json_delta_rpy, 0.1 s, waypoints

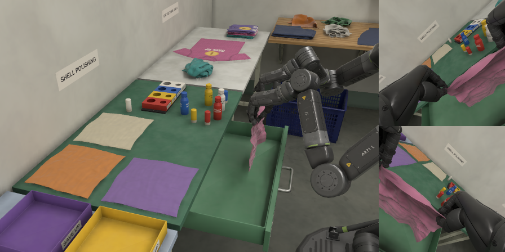R 476 -118 929, 20 2 -98, 97 10 20, 0, tips 16 36 123, 22 48 125, 4 47 124, -12 52 121, -28 90 109. L 477 81 947, 21 -2 -98, -97 11 -21, 0, tips 15 -41 124, 22 -52 126, 2 -47 124, -13 -47 122, -28 -49 109. Base. Camera 359 1196 1553, 27 -82 -50, -95 -30 -1

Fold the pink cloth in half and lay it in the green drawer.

{"right": {"position": {"x": -6.1, "y": -27.1, "z": -8.0}, "rotation": {"roll": 0.2, "pitch": -0.5, "yaw": -0.6}, "thumb": {"thumb_x": 0.2, "thumb_y": 7.7, "thumb_z": -2.2}, "index": {"index_x": -1.4, "index_y": -7.6, "index_z": -2.8}, "middle": {"middle_x": 0.6, "middle_y": -1.5, "middle_z": -0.6}, "ring": {"ring_x": -0.1, "ring_y": 0.1, "ring_z": 0.0}, "little": {"little_x": 0.5, "little_y": 0.1, "little_z": 0.1}}, "left": {"position": {"x": -6.7, "y": -25.2, "z": -8.0}, "rotation": {"roll": 0.3, "pitch": 0.0, "yaw": 0.3}, "thumb": {"thumb_x": 5.9, "thumb_y": -41.0, "thumb_z": -24.1}, "index": {"index_x": -4.4, "index_y": 27.3, "index_z": -14.1}, "middle": {"middle_x": 3.0, "middle_y": 8.7, "middle_z": -5.4}, "ring": {"ring_x": 0.0, "ring_y": -0.9, "ring_z": -0.4}, "little": {"little_x": 0.1, "little_y": -0.8, "little_z": 0.0}}, "base": {"forward": -0.4, "left": 0.1, "turn_left": 0.0}}
